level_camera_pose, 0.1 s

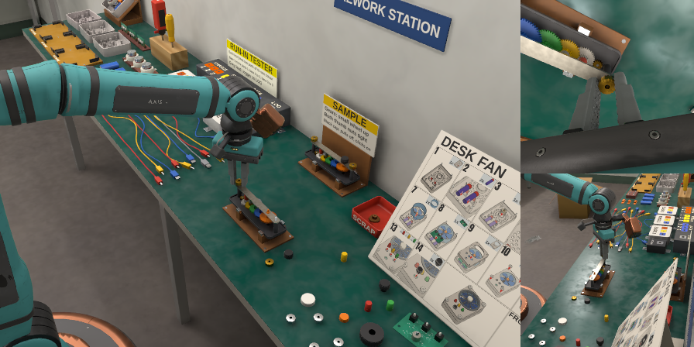R -53 753 984, 0 100 0, -96 0 29, 17. Camera 1639, 0 60 80, 100 0 0
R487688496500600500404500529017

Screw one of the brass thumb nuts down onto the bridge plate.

R487689496500600500440500580000
